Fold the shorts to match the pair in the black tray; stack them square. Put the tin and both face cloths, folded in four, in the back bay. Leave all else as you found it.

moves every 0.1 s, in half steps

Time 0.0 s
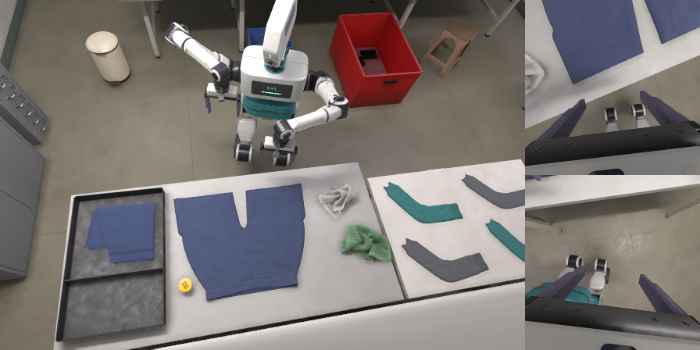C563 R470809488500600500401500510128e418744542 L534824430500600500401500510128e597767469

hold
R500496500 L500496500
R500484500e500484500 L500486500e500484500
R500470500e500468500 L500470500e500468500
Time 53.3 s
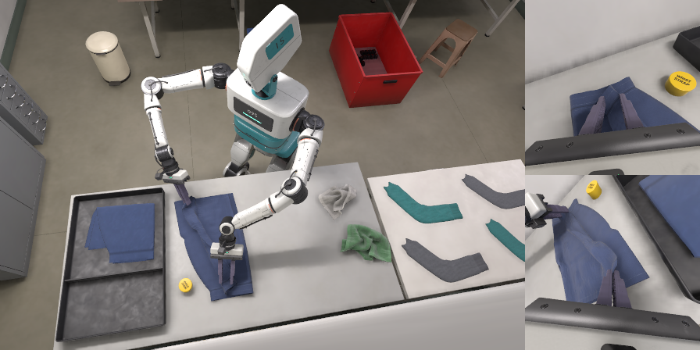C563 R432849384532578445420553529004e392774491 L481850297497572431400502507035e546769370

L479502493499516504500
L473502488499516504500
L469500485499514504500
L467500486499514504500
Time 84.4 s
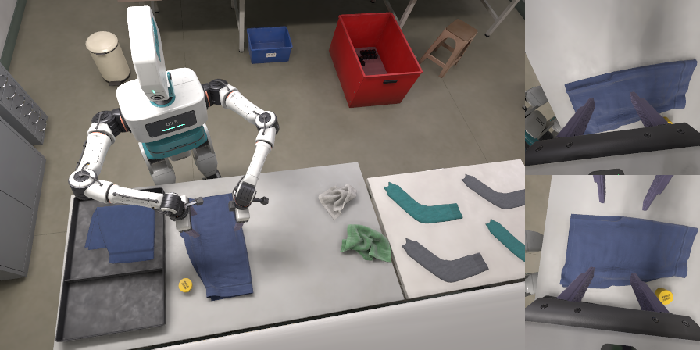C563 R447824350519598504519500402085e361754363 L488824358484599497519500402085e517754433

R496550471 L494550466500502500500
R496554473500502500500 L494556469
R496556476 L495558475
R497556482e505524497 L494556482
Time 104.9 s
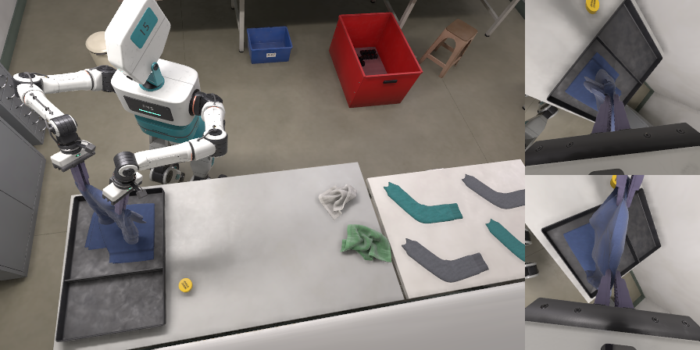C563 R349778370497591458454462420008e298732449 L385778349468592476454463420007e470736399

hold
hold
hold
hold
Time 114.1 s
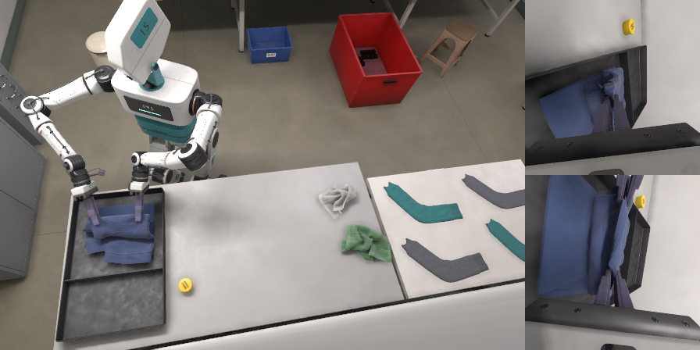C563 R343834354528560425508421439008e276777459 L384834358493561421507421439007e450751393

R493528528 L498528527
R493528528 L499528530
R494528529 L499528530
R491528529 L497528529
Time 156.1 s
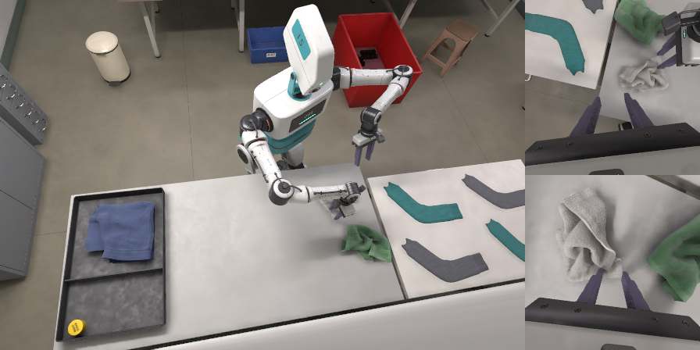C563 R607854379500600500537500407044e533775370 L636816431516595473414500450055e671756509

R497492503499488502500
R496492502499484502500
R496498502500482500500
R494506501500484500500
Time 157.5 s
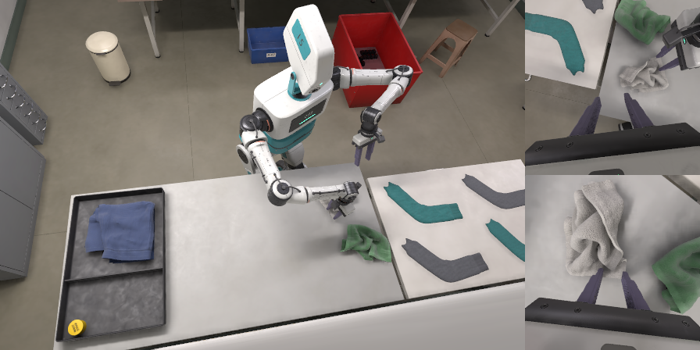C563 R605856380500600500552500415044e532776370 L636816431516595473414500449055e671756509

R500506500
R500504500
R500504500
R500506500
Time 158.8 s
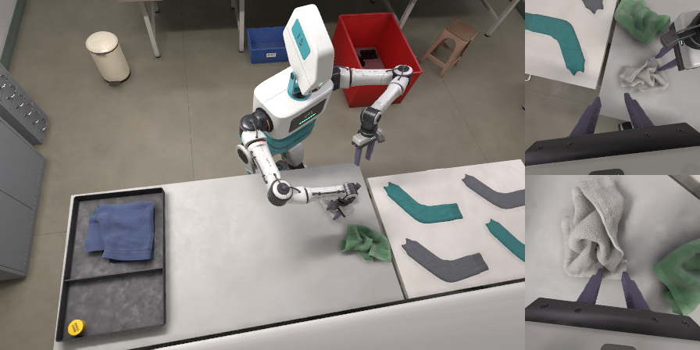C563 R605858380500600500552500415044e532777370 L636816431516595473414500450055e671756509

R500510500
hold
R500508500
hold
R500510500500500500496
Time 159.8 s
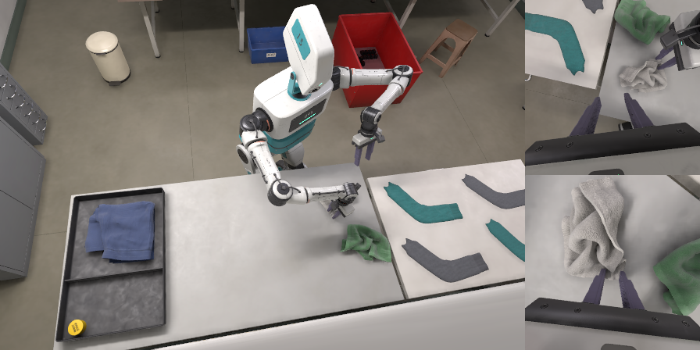C563 R605858380500600500552500415032e532777370 L636816431516595473414500450055e671756509

hold
R500508500
R500508500500500500495
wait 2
R498510499
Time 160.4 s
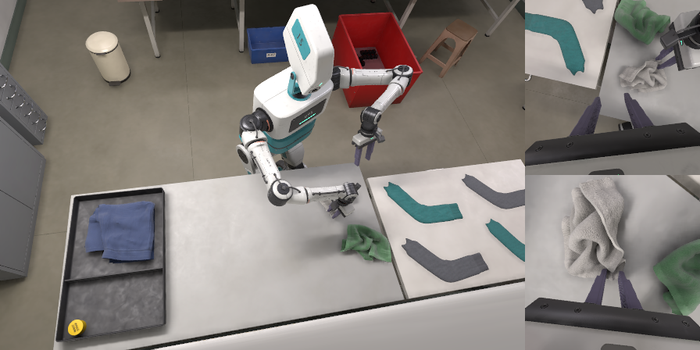C563 R605858380500600500552500415027e532777370 L636816431516595473414500450055e671756509

R498510499500500500496
hold
hold
hold
R498510499499500502496
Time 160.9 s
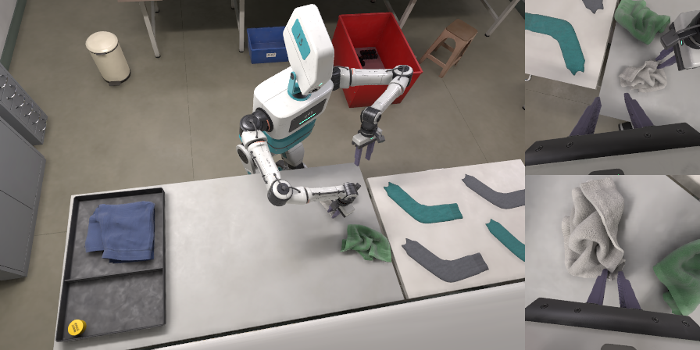C563 R605858380500600500552500415024e532777370 L636816431516595473414500450055e671756509

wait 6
R497508500
R497508500500500500495
R498510499
hold
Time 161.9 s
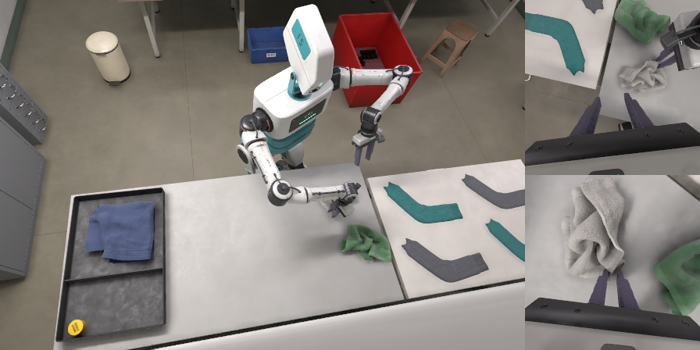C563 R605858380500600500553500415020e532777370 L636816431516595473414500450055e671756509

hold
hold
hold
R497510500500500500495
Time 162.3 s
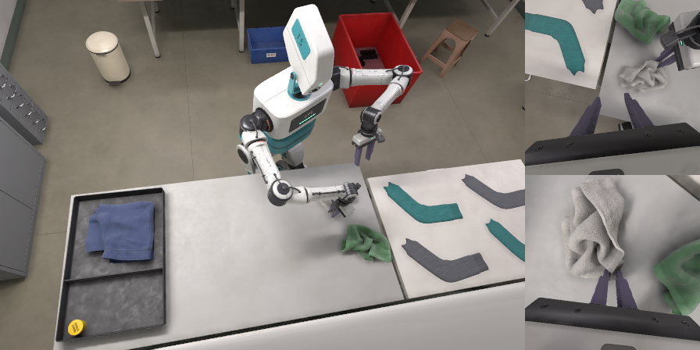C563 R605858380500600500553500415016e532777370 L636816431516595473414500450055e671756509

hold
hold
hold
R498510499500502503497
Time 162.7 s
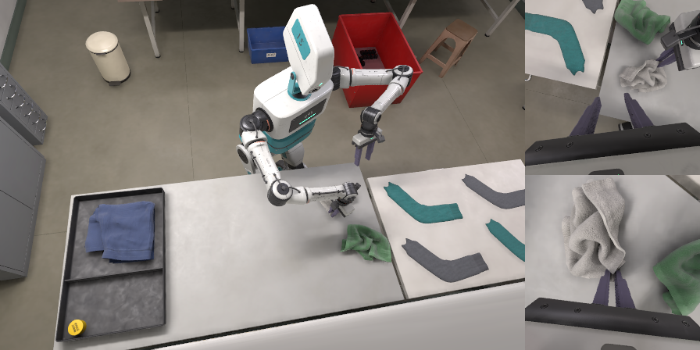C563 R605858380500600500552500415009e532777370 L636816431516595473414500450055e671756509

hold
R498510499500500500500
hold
R498510499500500500497
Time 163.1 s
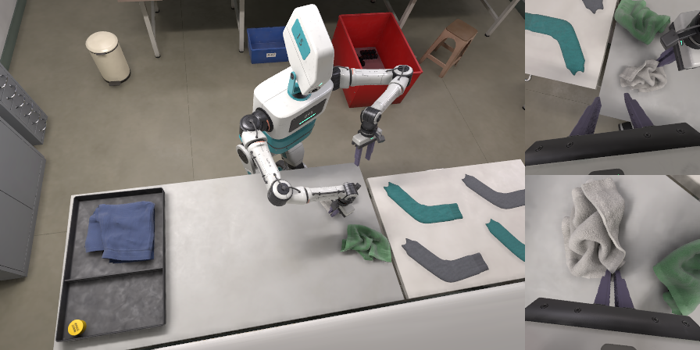C563 R605858380500600500552500415006e532777370 L636816431516595473414500450055e671756509

R498510499500500500504
R497510500500500500508
hold
R497512500500500503490
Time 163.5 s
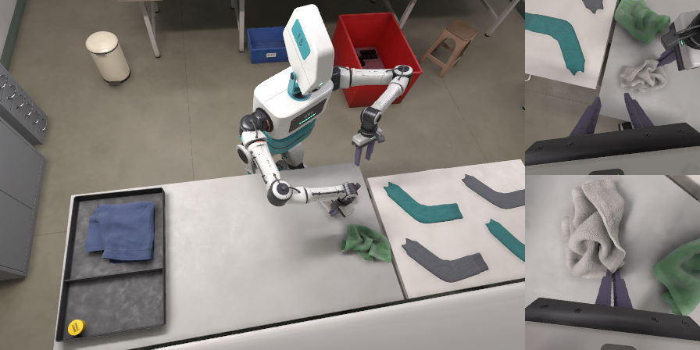C563 R605858380501600500552500415006e532777370 L636816431516595473414500450055e671756509

hold
R497510500
hold
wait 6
R497504500
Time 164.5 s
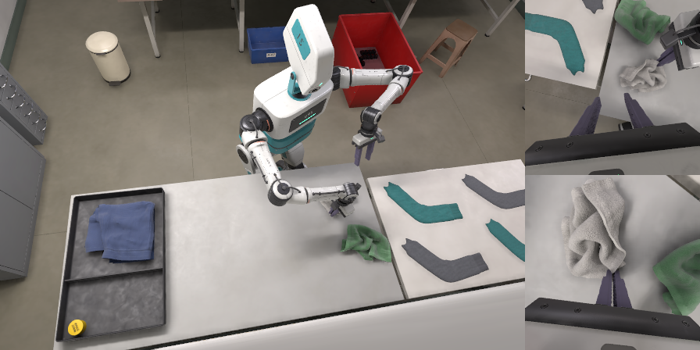C563 R605858380500600500552500415004e532777370 L636816431516595473414500450055e671756509

R494498501
R493490499
R494482498
R495478496
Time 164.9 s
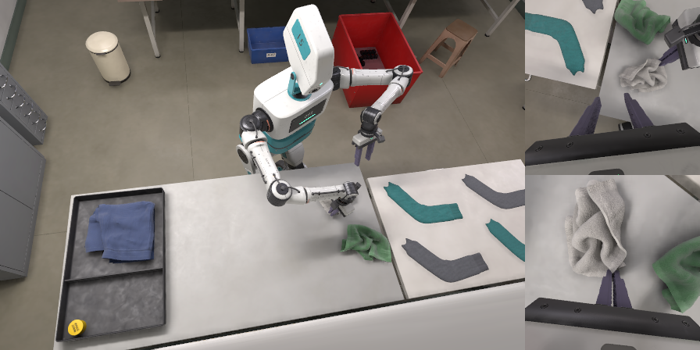C563 R604855380499600500552500415004e531776370 L636816431516595473414500450055e671756509

R494480498
R496482499
R497484497500502500500
hold
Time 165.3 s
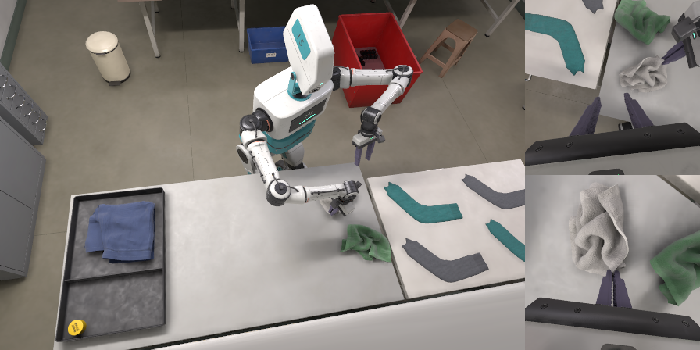C563 R603851379499600500551500414004e530775369 L636816431516595473414500450055e671756509

R500498500
hold
hold
R496498499498502499500
R491496498500508497500
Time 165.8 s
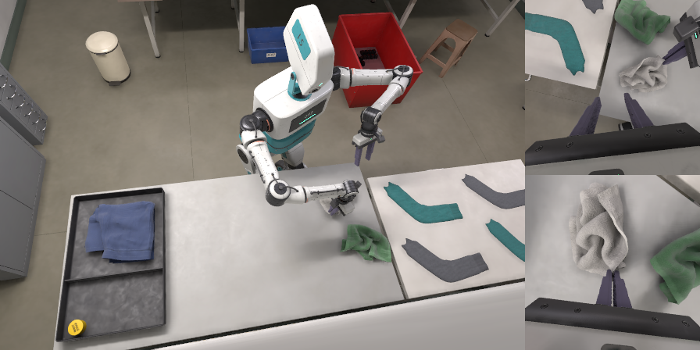C563 R603851379500600499550500413004e529774369 L636816431516595473414500450055e671756509

R487494497501512498500
R483492496500516500500
R477490497500522500500
R473488496500526500500e476486491
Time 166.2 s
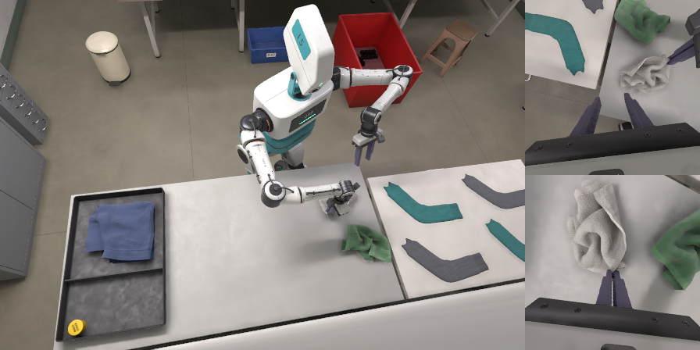C563 R598849378501600500537500407004e525774367 L636816431515595473414500450055e671756509

R471488494502528501500
R470490496502530501500
R470492496500530500500
R468492495500530500500
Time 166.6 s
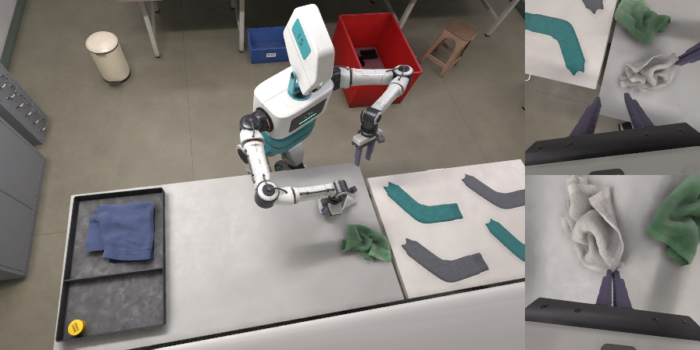C563 R592846377501600500516500401004e518771366 L636816431516595473414500450055e671755509

R468494495500530500500
R467496496499530502500
R468496497500530500500
R468498497500530500500
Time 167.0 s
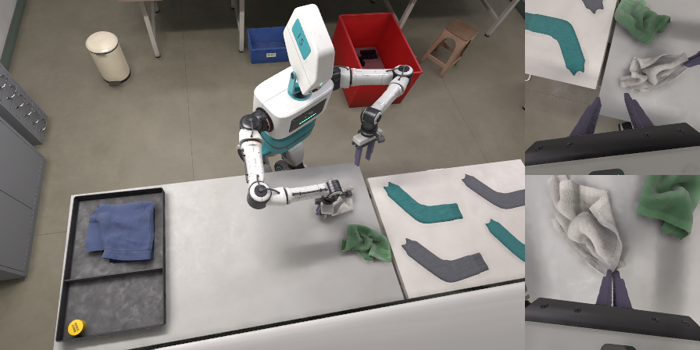C563 R585845377501600499493500400004e511771365 L636816431515595473414500450055e671755509

R467500499500530497500
R465502502500528497500
R465500505500528497500
R465500508498530499500e464494499
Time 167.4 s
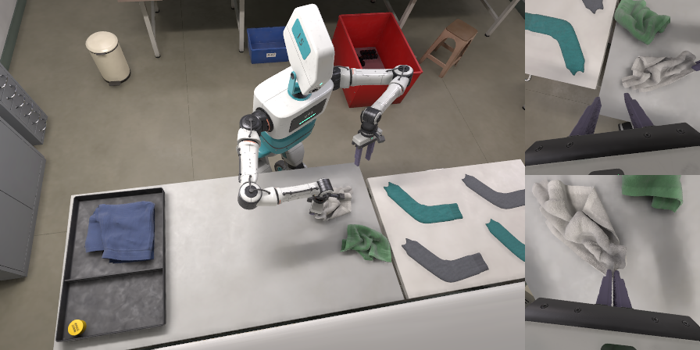C563 R577845377503600498472499404004e503771364 L636816431515595473414500450055e671755509

R465500510498530499500e466492500
R465500510500530497500
R465500510501530498500
R465500510501530498500
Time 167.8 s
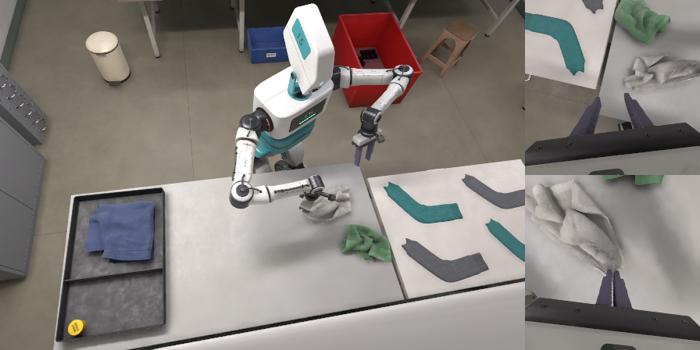C563 R569845380504600497451500413004e495771364 L636816431515595473414500450055e671755509

R467502512498530499500
R469504513498528499500
R467504515498528499500
R466504516498530499500
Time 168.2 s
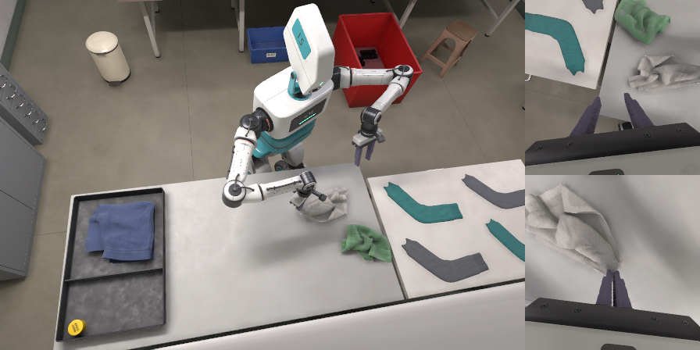C563 R562846383505600495433499426004e488771365 L636816431515595473414500450055e671755509

R469506516498528499500
R472508518498526499500
R476506517500524500500
R480506515500520500500
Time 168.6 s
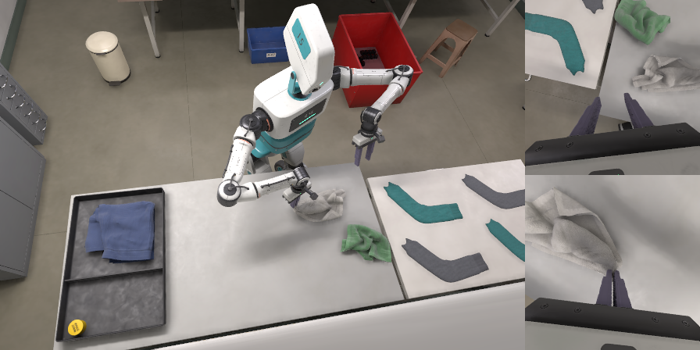C563 R556847386505600493420500440004e483772366 L636816431516595473414500449055e671755509

R484504510500516500500
R489502507500512500500
R495502503
hold
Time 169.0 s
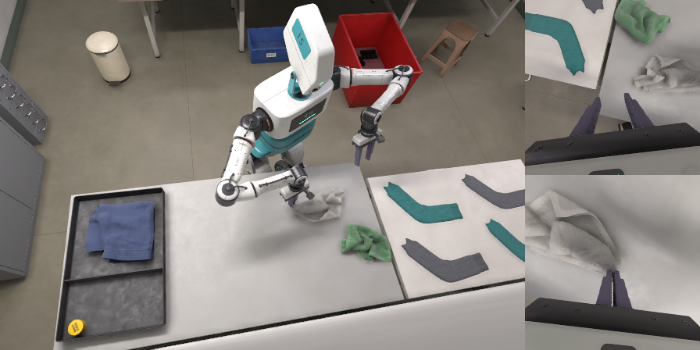C563 R554848388504600493416500445004e481773367 L636816431516595473414500449055e671755509

hold
hold
L491506492502500501500
L481512485503502503497
L469520475504502501500
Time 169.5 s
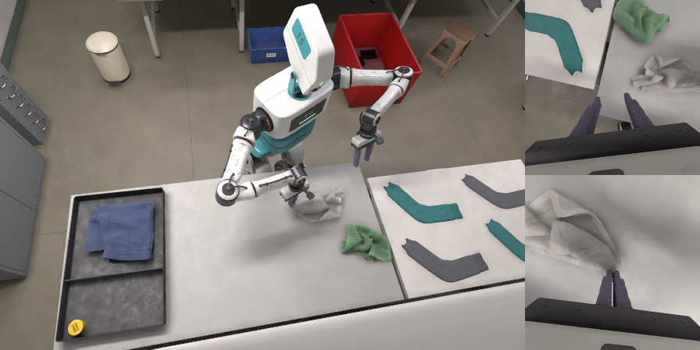C563 R554848388504600493417499445004e481773367 L634818429515596474413500450055e671755506

L461524468506502502500
L455528466506502505500
L454530467506502505496
L453530472505504504500
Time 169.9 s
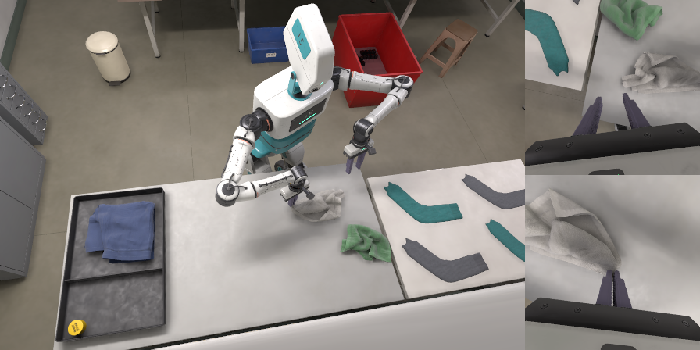C563 R554848388504600493417499445004e481773367 L625824422512597479413500451048e668757492

L453530475505504504500
L452532476506502502500
L452530476506502502497
L450532479505504504500
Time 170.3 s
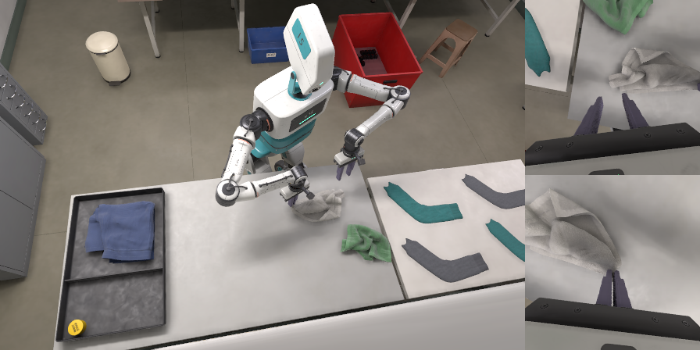C563 R554848388504600493417499445004e481773367 L614831417510598484412501453045e662759479

L450532482503504503500
L450532482503502503500
L453532485503502503500e474508463
Re498492499 L462526489503502503500e479506472
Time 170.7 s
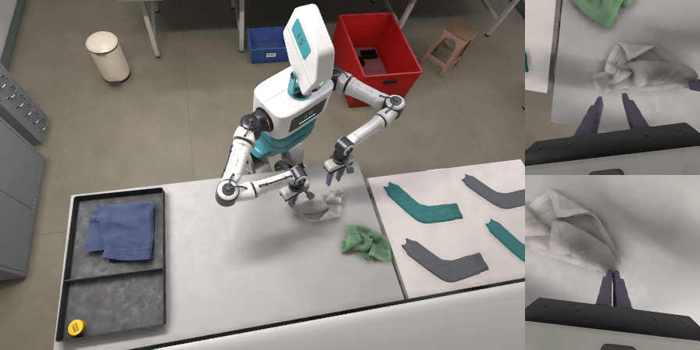C563 R554848388504600493417500445004e481773367 L603838413508599487411501455045e656762469

L472516493503502503500
L485508496
L496504499
hold
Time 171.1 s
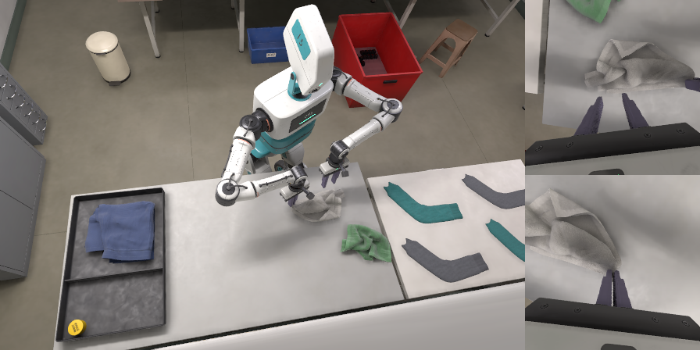C563 R554848388504600493417499445004e481772367 L599840412506599488410500456045e654764466

hold
L498510493503504503500
L491522485507506504500
L490530484512508505500
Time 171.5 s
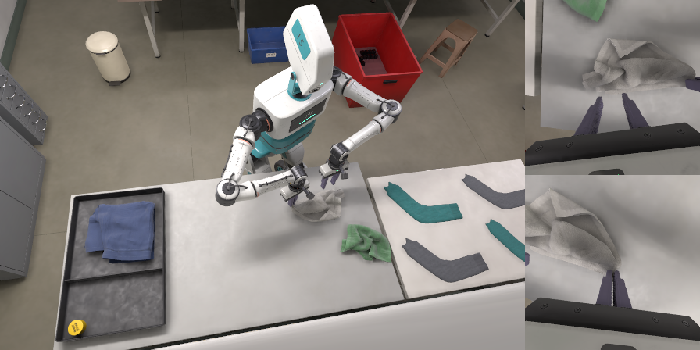C563 R554848388504600493417499445004e481772367 L599843410505599491409500458045e653765465

L490534487513510506500
L492536491511508506500
L495538496507506504500
L498534499503504503500
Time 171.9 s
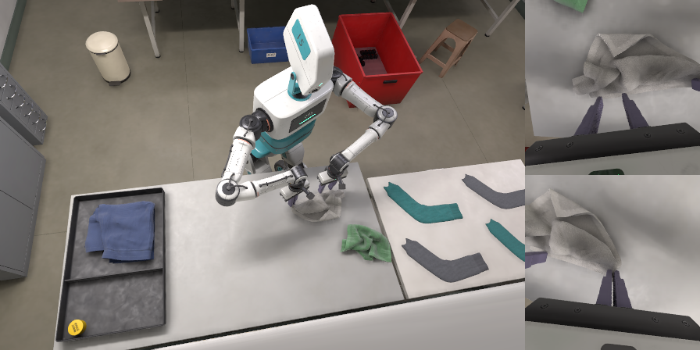C563 R554848388504600493417499445004e481772367 L597851408501600499407500464045e650771461

L500528500
L501516498500500500500
L500506500500500500497
hold
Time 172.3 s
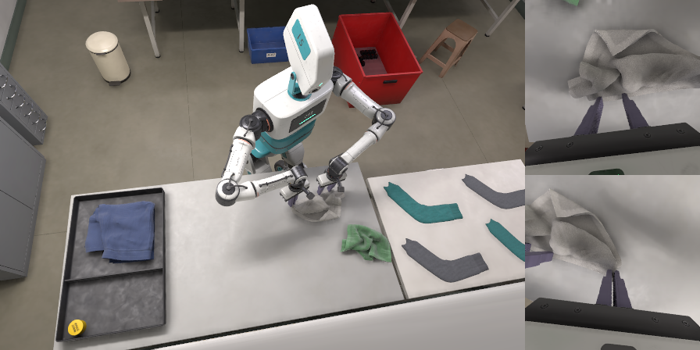C563 R554848388504600493417500445004e481772367 L597855408500600500407500464045e649773461

hold
L500500500500500500496
hold
L500500500500500500503
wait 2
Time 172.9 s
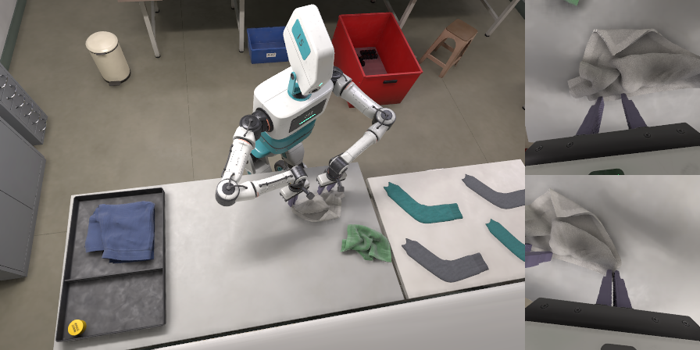C563 R554848388504600493417500445004e481772367 L597855408500600499407500464041e649773461

L500502500
L500506500
L500508500
L500508500
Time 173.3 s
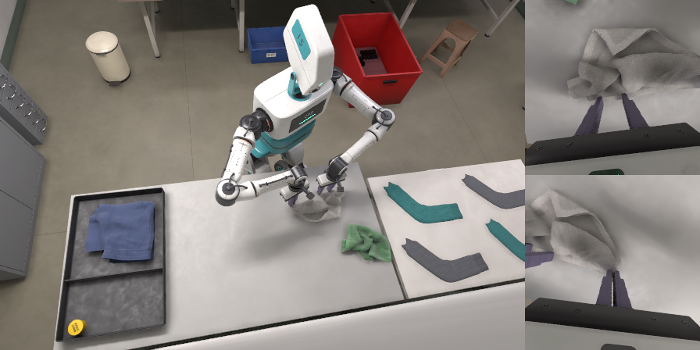C563 R554848388504600493417500445004e481772367 L597856408500600499407500464044e649774461

L500510500
L500510500
L500508500
hold
L500508500
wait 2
L500508500
hold
L500510500
L500510500500500500495
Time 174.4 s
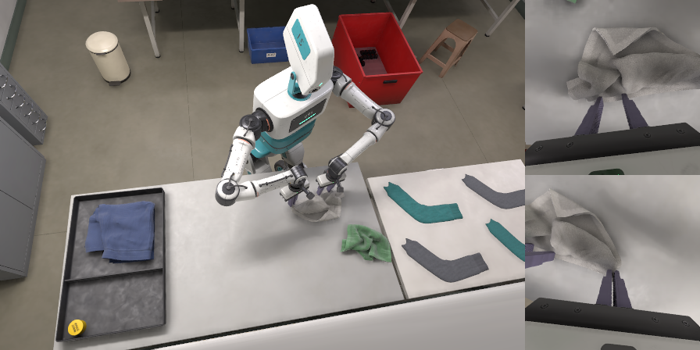C563 R554848388504600493417500445004e481772367 L597857408500600499407500464044e649775461

L500508500
hold
hold
hold
hold
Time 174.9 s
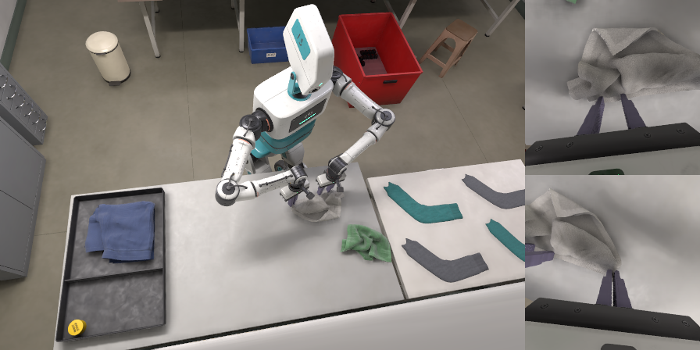C563 R554848388504600493417500445004e481772367 L597857408500600499407500464040e649775461

L502510501502500501496
hold
L502508501
hold
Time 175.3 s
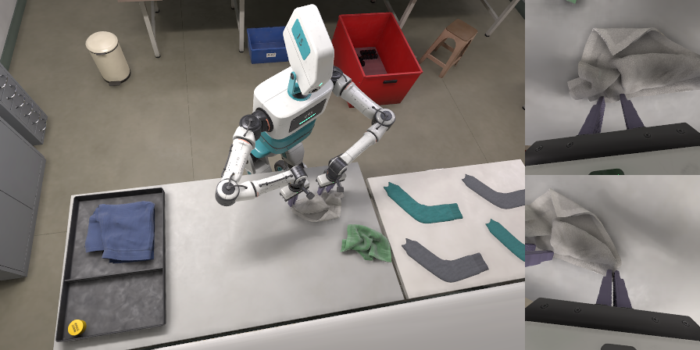C563 R554848388504600493417500445004e481772367 L597857408500600499407499464036e649775461

L502510501501500498495
hold
hold
L502508501
L502508501502500501496
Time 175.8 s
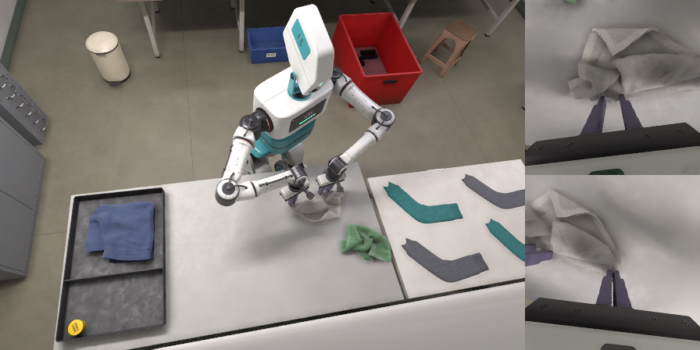C563 R554848388504600493417500445004e481772367 L597857408500600499407500464032e649774461

L502510501
hold
hold
L502510501503500500495
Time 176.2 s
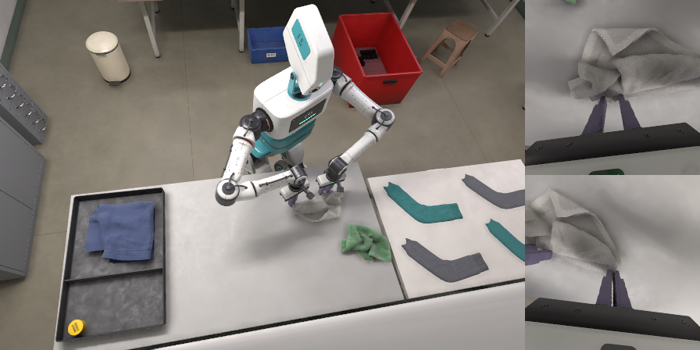C563 R554848388504600493417500445004e481772367 L597857408500600499407499464024e649775461

hold
hold
hold
L502510501500500500495
hold
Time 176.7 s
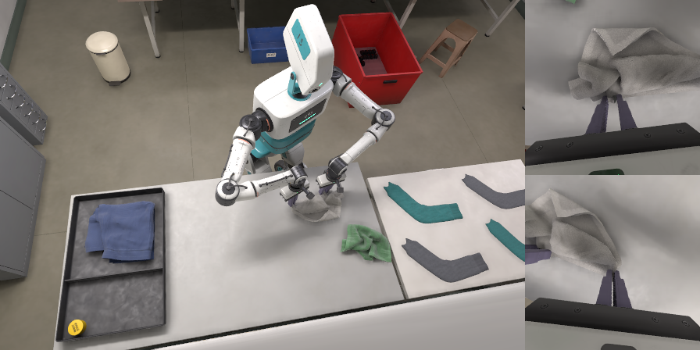C563 R554848388505600493417500445004e481772367 L597857408500600499406499465021e649775461

hold
hold
L503510503503500500494
hold
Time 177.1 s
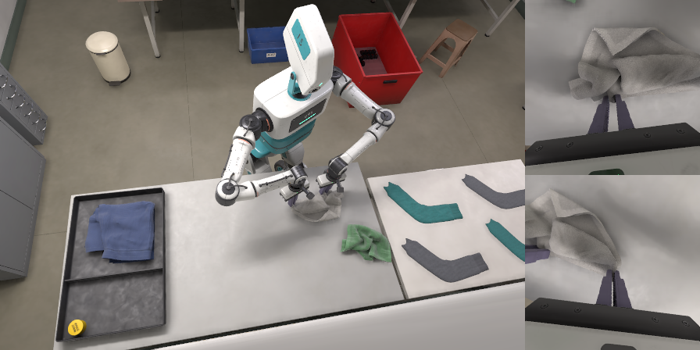C563 R554848388504600493417500445004e481772367 L597857408500600499406499465016e649775461

hold
hold
L502510501501498498496
hold
hold
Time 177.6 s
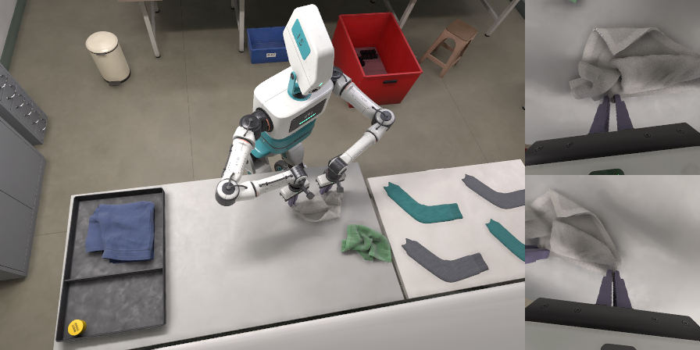C563 R554848388504600493417500445004e481772367 L597857408500600499407500464013e649775461

hold
L502508501502500501495
hold
L500510500
